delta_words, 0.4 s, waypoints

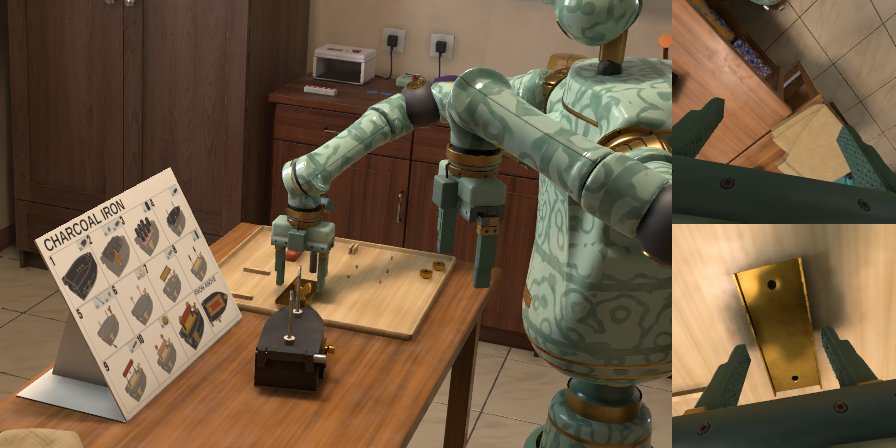R -17 819 1971, 0 100 0, 96 0 -28, 70. L 197 518 1350, 1 100 1, 29 1 -96, 110. Base. Camera 1635, 2 33 94, 100 -6 0

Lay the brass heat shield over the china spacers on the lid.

R down 15 tipaway 0 L right 0 B500500500
